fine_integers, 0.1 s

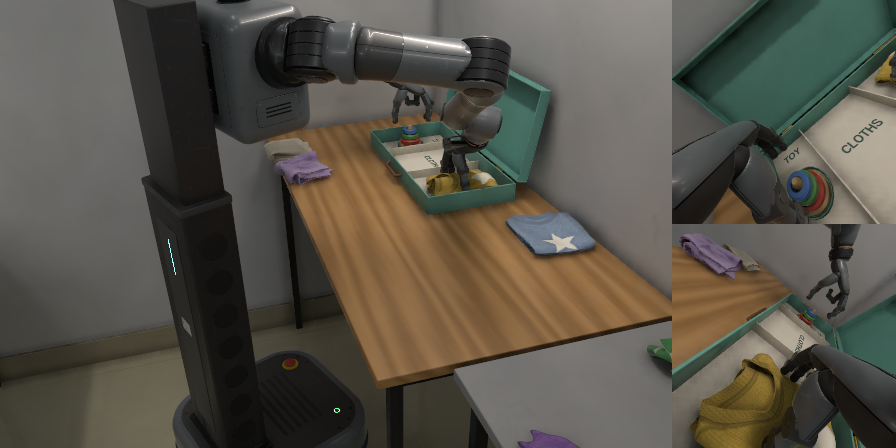R 547 -132 31, 1 0 -100, 37 93 0, 81, tips 12 -2 123, 28 95 125, 6 95 124, -17 96 121. L 664 168 96, 0 0 -100, -90 44 0, 79, tips 17 1 123, 28 -95 125, 6 -95 125, -13 -40 67. Base. Camera -523 -1154 725, 49 72 -48, 81 -58 -5
54734,-13185,3078,5977,30751,18,8083,1221,-211,12341,2800,9525,12496,560,9518,12447,-1697,9565,12088,66401,16848,9625,16569,-26639,18,7941,1701,128,12342,2796,-9475,12455,560,-9453,12452,-1310,-4017,6661,0,0,0

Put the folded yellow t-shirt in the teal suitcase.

54772,-13181,4880,5978,30741,39,8084,1194,-199,12305,2777,9550,12492,560,9526,12429,-1685,9574,12083,66402,16841,9626,16569,-26639,19,7981,1693,115,12344,2775,-9491,12437,560,-9501,12395,-1320,-4015,6604,2,0,-1
